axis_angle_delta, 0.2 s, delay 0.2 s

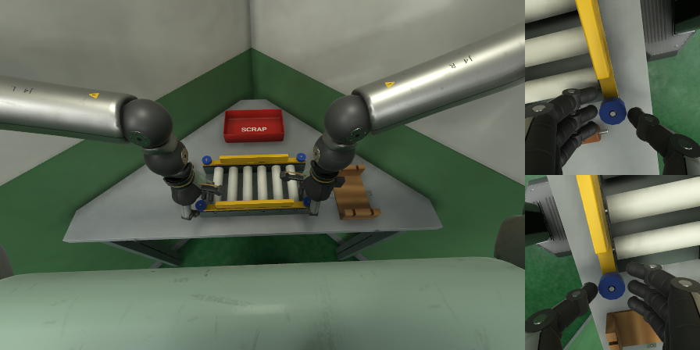R 358 -148 93, 0 0 -100, 99 -11 0, 34, tips 0 -26 145, 23 24 146, 0 25 147, -23 25 146. L 357 173 92, 0 0 -100, -96 29 0, 34, tips 0 27 145, 23 -25 146, 0 -25 147, -23 -24 146. Base. Head -2 59. Camera 123 -2 635, 51 -2 -86, -3 -100 0

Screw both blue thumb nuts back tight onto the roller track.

right position: 0.0 0.0 0.0; rotation: 0.60 0.24 -0.77 0.1; gripper: 3.2; thumb: 0.0 0.1 0.0; index: 0.0 -0.1 0.0; middle: 0.0 -0.2 0.0; ring: 0.0 -0.1 0.0
left position: -0.1 0.0 0.0; rotation: -0.12 -0.38 -0.92 0.3; gripper: 3.2; thumb: 0.0 -0.2 0.0; index: 0.0 0.1 0.0; middle: 0.0 0.2 0.0; ring: 0.0 0.0 0.0
base: 0.0 0.0 0.0
head: -0.1 0.0
